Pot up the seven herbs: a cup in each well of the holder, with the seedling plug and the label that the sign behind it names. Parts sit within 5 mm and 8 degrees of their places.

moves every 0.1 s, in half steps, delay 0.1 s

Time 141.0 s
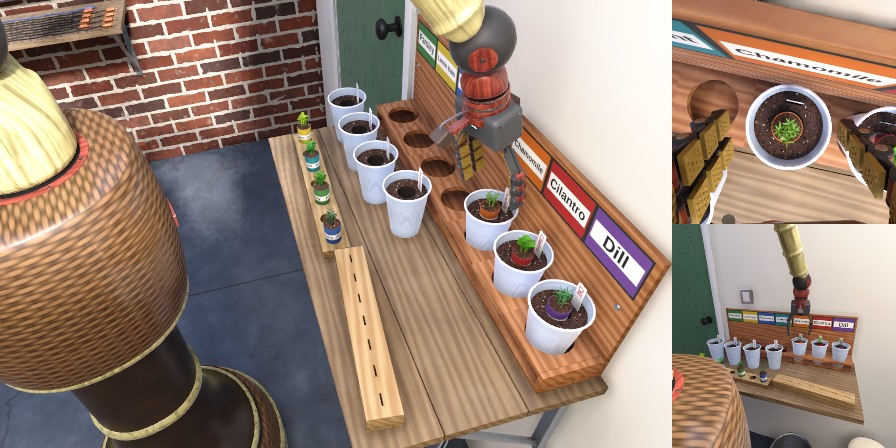C545 R561634411523597512548500413093e469495398

R422490559497508508500
R415498567497508508460
R409504568497508508460
R410504566497510508460
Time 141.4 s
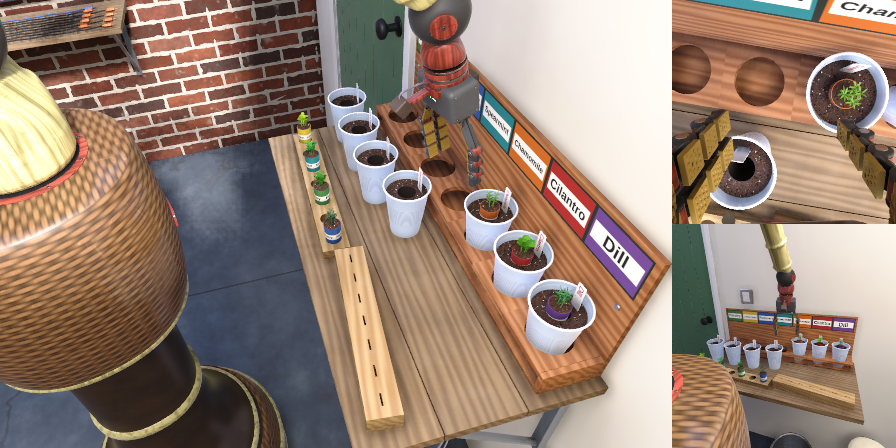C545 R544634425518598509543500410093e462488406

R409504565497510508500
R410506566497508508500
R409506568499508509460
R409506568499508509463
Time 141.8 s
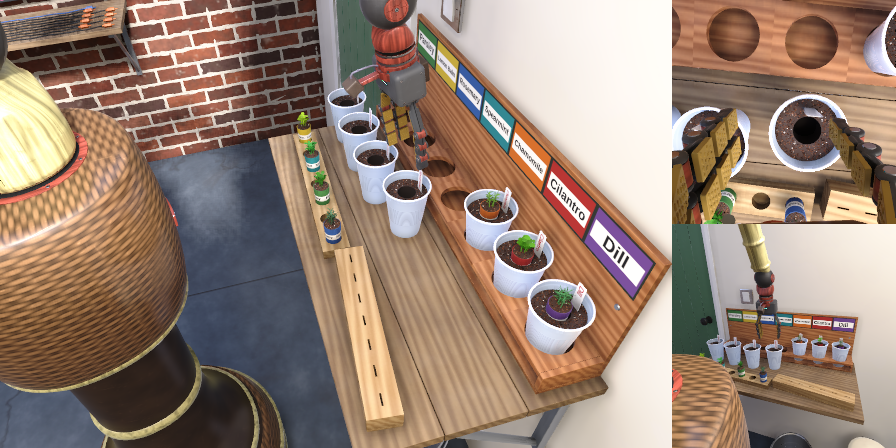C545 R525636439514599506537500407072e455484415

R410508566497508508500
R413514566497508508500
R413520566498510511500
R414522564499510509500
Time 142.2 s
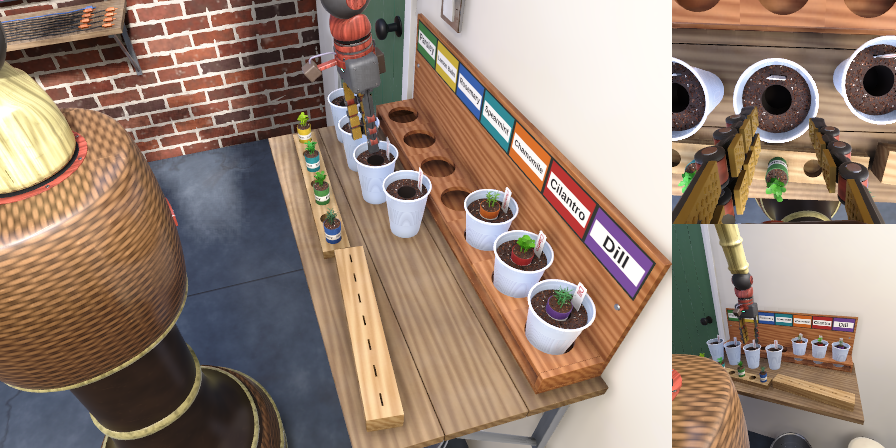C545 R507639453509600503531500405044e449483425

R413524563499508509500
R413526563499508509500
R419528560499508509500
R426530553500508507500
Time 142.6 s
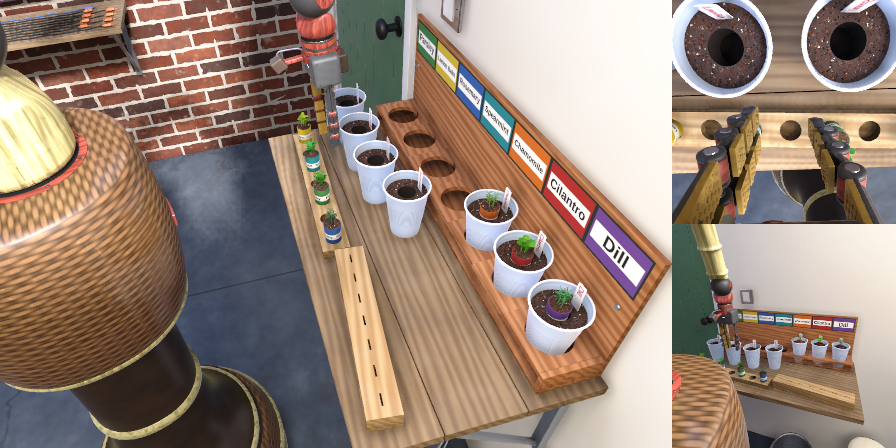C545 R489645467503600500524500403044e444485436

R443526542500506507500
R461516527500504504500
R481506511501502503500
hold
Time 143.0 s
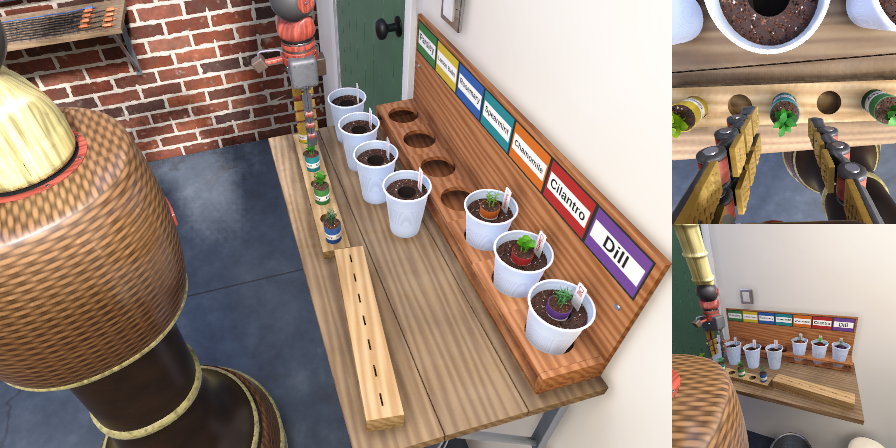C545 R480650474500600499521499402044e442488442

hold
hold
hold
hold
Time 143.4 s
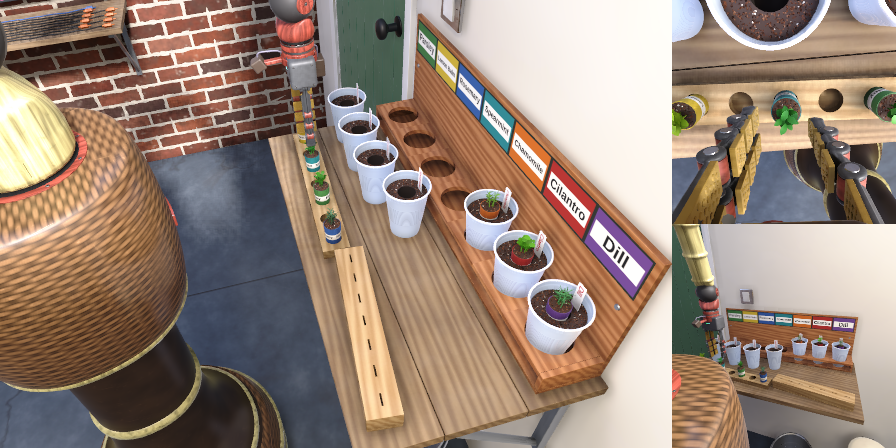C545 R480650474500600500521500402044e442488442

hold
R500498496
hold
hold
